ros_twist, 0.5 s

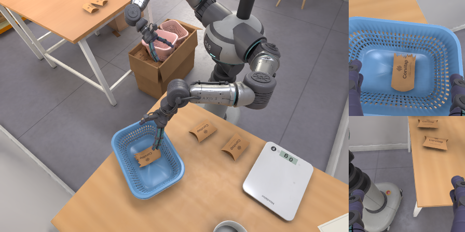R 313 -46 185, -32 74 -59, 90 43 4, 83, tips 0 -50 96, 8 49 97, -8 49 97. L 520 227 154, 64 1 -77, 1 -100 0, 83, tips 0 50 96, 8 -50 97, -8 -50 97. Camera 569 508 699, -24 -47 -85, -86 50 -3

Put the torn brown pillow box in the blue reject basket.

finished: true
